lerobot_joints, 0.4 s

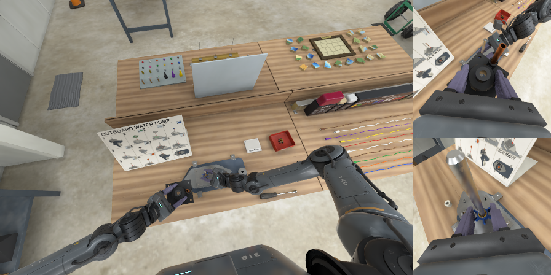R joints 45 37 -122 98 22 -18 -129, 321 -25 111, 39 66 -64, 86 -51 0, 37. L joints 17 71 -83 136 4 -22 -147, 249 106 272, 37 -67 -64, -88 -48 0, 59. Torso joints 658. Base. Head -12 69. Camera 215 -11 965, 36 -7 -93, -20 -98 0
{"right_j1.pos": 44.7, "right_j2.pos": 36.8, "right_j3.pos": -121.8, "right_j4.pos": 97.7, "right_j5.pos": 22.4, "right_j6.pos": -18.0, "right_j7.pos": -129.4, "right_grip.pos": 39, "left_j1.pos": 17.0, "left_j2.pos": 71.1, "left_j3.pos": -83.4, "left_j4.pos": 135.7, "left_j5.pos": 3.8, "left_j6.pos": -22.2, "left_j7.pos": -147.0, "left_grip.pos": 63, "t1.pos": 658.3, "forward.pos": 0.0, "left.pos": 0.0, "turn_left.pos": 0.0, "pan.pos": -11.6, "tilt.pos": 68.8}

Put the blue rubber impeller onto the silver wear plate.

{"right_j1.pos": 41.6, "right_j2.pos": 33.6, "right_j3.pos": -121.4, "right_j4.pos": 90.3, "right_j5.pos": 23.2, "right_j6.pos": -15.2, "right_j7.pos": -128.6, "right_grip.pos": 27, "left_j1.pos": 17.0, "left_j2.pos": 71.2, "left_j3.pos": -83.4, "left_j4.pos": 135.8, "left_j5.pos": 3.9, "left_j6.pos": -22.0, "left_j7.pos": -147.0, "left_grip.pos": 52, "t1.pos": 658.1, "forward.pos": -0.1, "left.pos": 0.2, "turn_left.pos": 0.0, "pan.pos": -11.5, "tilt.pos": 68.8}
